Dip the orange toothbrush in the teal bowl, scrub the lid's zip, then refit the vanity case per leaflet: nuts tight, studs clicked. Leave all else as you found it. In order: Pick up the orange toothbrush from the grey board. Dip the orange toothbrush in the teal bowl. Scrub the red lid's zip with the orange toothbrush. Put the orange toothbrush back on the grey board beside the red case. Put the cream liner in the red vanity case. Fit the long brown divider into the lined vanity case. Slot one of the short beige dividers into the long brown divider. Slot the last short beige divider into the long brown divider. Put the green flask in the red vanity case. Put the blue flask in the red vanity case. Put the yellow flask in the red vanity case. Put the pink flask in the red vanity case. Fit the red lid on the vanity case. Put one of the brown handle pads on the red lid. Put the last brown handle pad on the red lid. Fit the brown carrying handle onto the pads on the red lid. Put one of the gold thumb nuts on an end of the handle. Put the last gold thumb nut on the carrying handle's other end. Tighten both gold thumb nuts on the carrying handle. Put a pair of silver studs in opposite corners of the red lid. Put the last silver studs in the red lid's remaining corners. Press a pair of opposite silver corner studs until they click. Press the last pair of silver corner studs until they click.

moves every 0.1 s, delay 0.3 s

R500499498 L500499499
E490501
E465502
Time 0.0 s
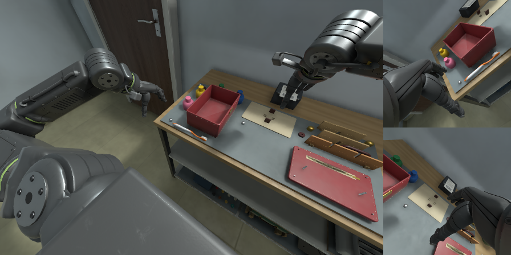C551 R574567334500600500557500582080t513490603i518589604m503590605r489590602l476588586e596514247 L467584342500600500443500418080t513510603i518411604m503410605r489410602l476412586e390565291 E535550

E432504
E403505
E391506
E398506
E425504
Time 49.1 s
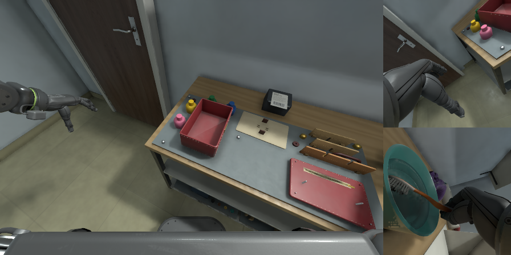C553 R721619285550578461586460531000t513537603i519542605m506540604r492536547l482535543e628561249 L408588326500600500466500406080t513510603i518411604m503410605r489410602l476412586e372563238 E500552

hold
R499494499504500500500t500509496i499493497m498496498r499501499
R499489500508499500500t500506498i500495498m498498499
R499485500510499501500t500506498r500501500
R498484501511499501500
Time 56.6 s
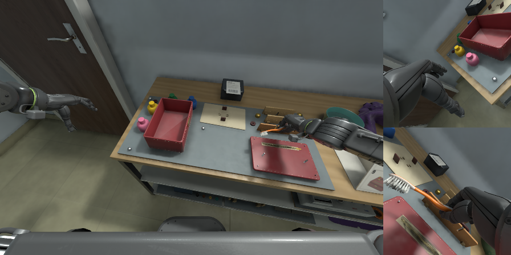C553 R592614335501598519499481598000t513538604i521541605m505539604r492537547l482535543e630554242 L408588326500600500466500406080t513510603i518411604m503410605r489410602l476412586e372563237 E500552

R472499517501495500500 B498497479
R472500516500495500500t503519491e492506527 B498497480
R474500515500495500500e492505525 B498497482
R476499513500495500500 B498497483
R478499511501496500500 B498497484
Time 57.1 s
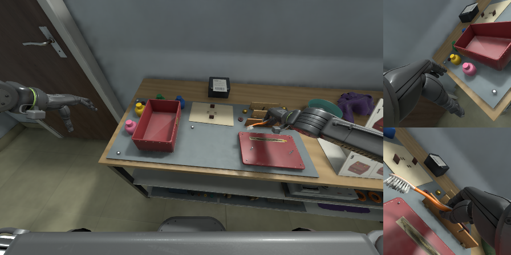C553 R580614343500598519490481598000t513538604i521541605m505539604r492537547l482535543e627559254 L408588326500600500466500406080t513510603i518411604m503410605r489410602l476412586e372563237 E500552

R480499510501496500500 B499498486
R483499509500497500500 B499498488
R484499508500497500500 B499498490
R487499505 B499499492
R490499504501498501500 B499499493
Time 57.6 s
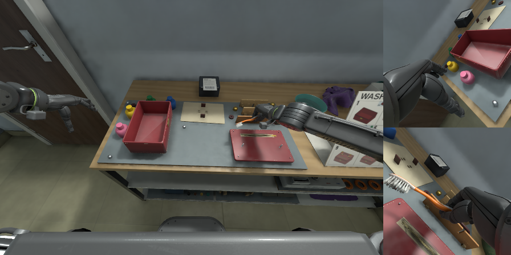C553 R570615349499598519484481597000t513538604i521541605m505539604r492537547l482535543e624562263 L408589326500600500466500406080t513510603i518411604m503410605r489410602l476412586e372563237 E500552

R493499503 B499499495
R496499501500499500500
R503500497500501500500
R504500496 B500500498
R502499497 B500499496
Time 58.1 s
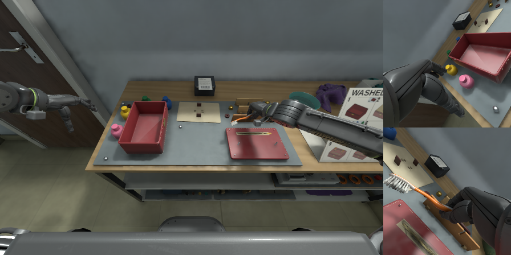C553 R565615351498598519481481596000t513538604i521541605m505539604r492537547l482535543e622563266 L408589326500600500466500406080t513510603i518411604m503410605r489410602l476412586e372563238 E500552

R497499500500499500500 B500499495
R492499503500498500500 B500499493
R488500504500498500500 B500498491
R485500505500497500500 B500498489
R483500506500497500500 B500498487
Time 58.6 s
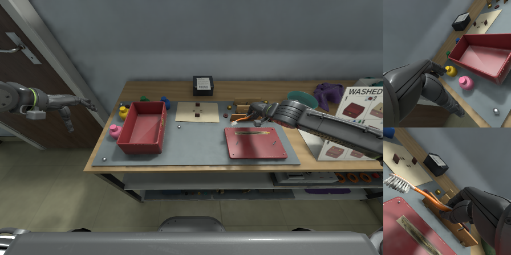C553 R565615351498598519482481596000t513538604i521541605m505539604r492537547l482535543e622563266 L408589326500600500466500406080t513510603i518411604m503410605r489410602l476412586e372563237 E500552

R480499507500496500500 B500497485
R477499507500496500500 B500497484
R476499508500496500500 B499497483
R474499508500496500500 B499497481
R472499508501495500500 B499496480
